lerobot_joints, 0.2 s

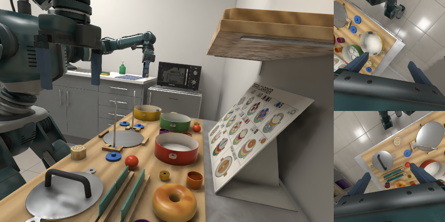R joints 117 57 -95 114 -69 100 -107, 386 -238 1064, 0 0 -100, 26 97 0, 110. L joints 31 99 -15 103 116 -98 35, 342 446 1046, 3 -26 -96, -36 90 -25, 110. Torso joints 353. Base. Camera 650 -600 1127, -14 96 -26, 98 18 11
{"right_j1.pos": 117.4, "right_j2.pos": 57.1, "right_j3.pos": -95.1, "right_j4.pos": 114.0, "right_j5.pos": -69.0, "right_j6.pos": 100.1, "right_j7.pos": -107.1, "right_grip.pos": 100, "left_j1.pos": 30.6, "left_j2.pos": 98.7, "left_j3.pos": -15.4, "left_j4.pos": 103.1, "left_j5.pos": 115.7, "left_j6.pos": -98.1, "left_j7.pos": 35.3, "left_grip.pos": 100, "t1.pos": 353.3, "forward.pos": 0.0, "left.pos": 0.0, "turn_left.pos": 0.0}

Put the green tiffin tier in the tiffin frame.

{"right_j1.pos": 117.4, "right_j2.pos": 57.1, "right_j3.pos": -95.1, "right_j4.pos": 114.0, "right_j5.pos": -69.0, "right_j6.pos": 100.2, "right_j7.pos": -107.1, "right_grip.pos": 100, "left_j1.pos": 39.2, "left_j2.pos": 92.6, "left_j3.pos": -22.5, "left_j4.pos": 104.3, "left_j5.pos": 114.4, "left_j6.pos": -99.6, "left_j7.pos": 40.6, "left_grip.pos": 100, "t1.pos": 353.0, "forward.pos": -0.1, "left.pos": -0.1, "turn_left.pos": 0.0}
